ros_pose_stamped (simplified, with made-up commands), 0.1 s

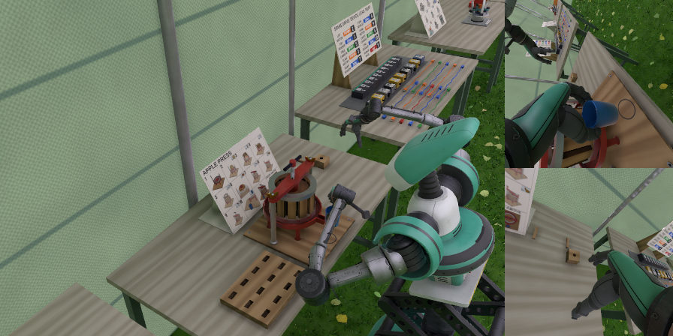R 558 -400 220, 0 0 -100, 91 -42 0, 96, tips 15 -12 123, 24 106 124, 6 106 125, -10 40 66, -22 39 59. L 427 20 161, 46 3 -89, -6 100 0, 49, tips 15 -11 124, 24 -76 125, 6 -74 125, -10 -42 56, -22 -41 51. Base. Camera -153 1270 1309, 50 -65 -57, -81 -58 -4
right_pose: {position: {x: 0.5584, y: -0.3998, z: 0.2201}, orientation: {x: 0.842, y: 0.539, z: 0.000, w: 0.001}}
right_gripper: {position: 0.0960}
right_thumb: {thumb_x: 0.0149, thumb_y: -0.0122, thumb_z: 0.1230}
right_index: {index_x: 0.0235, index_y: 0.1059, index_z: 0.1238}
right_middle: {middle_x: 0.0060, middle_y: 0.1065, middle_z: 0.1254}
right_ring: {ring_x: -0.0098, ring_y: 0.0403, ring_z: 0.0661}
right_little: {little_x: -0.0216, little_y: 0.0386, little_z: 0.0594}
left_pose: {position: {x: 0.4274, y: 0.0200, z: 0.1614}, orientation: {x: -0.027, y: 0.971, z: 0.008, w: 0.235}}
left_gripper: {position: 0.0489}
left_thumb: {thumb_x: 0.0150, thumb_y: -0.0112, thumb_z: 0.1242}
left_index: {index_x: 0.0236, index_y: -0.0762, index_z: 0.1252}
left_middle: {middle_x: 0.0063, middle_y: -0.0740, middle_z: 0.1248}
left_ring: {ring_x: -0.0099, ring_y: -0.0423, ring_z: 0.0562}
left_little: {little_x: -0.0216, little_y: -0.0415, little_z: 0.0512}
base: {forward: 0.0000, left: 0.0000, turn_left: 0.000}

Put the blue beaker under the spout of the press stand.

right_pose: {position: {x: 0.5584, y: -0.3994, z: 0.2202}, orientation: {x: 0.842, y: 0.540, z: 0.001, w: 0.001}}
right_gripper: {position: 0.0959}
right_thumb: {thumb_x: 0.0149, thumb_y: -0.0122, thumb_z: 0.1231}
right_index: {index_x: 0.0235, index_y: 0.1057, index_z: 0.1238}
right_middle: {middle_x: 0.0061, middle_y: 0.1066, middle_z: 0.1254}
right_ring: {ring_x: -0.0098, ring_y: 0.0402, ring_z: 0.0662}
right_little: {little_x: -0.0214, little_y: 0.0386, little_z: 0.0595}
left_pose: {position: {x: 0.4193, y: 0.0027, z: 0.1120}, orientation: {x: -0.006, y: 0.972, z: 0.003, w: 0.235}}
left_gripper: {position: 0.0343}
left_thumb: {thumb_x: 0.0158, thumb_y: -0.0277, thumb_z: 0.1224}
left_index: {index_x: 0.0226, index_y: -0.0672, index_z: 0.1233}
left_middle: {middle_x: 0.0061, middle_y: -0.0662, middle_z: 0.1229}
left_ring: {ring_x: -0.0104, ring_y: -0.0418, ring_z: 0.0566}
left_little: {little_x: -0.0210, little_y: -0.0406, little_z: 0.0519}
